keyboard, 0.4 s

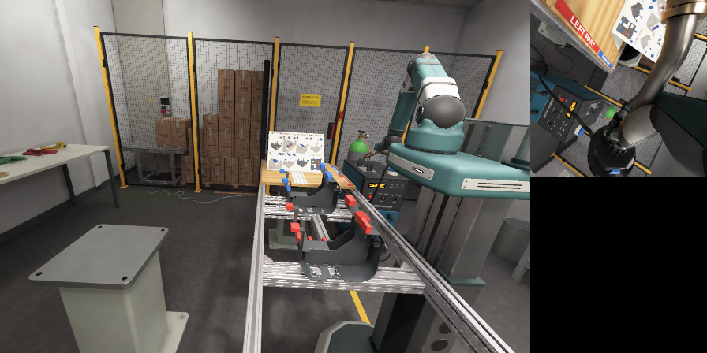R 754 277 1317, 77 42 49, -56 7 82, 10, tips 22 34 124, 21 51 124, 5 68 129. Base. Camera 517, 2 34 94, 100 -5 0

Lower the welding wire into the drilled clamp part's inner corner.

> a6 r1 x10 B 20 0 -0.7
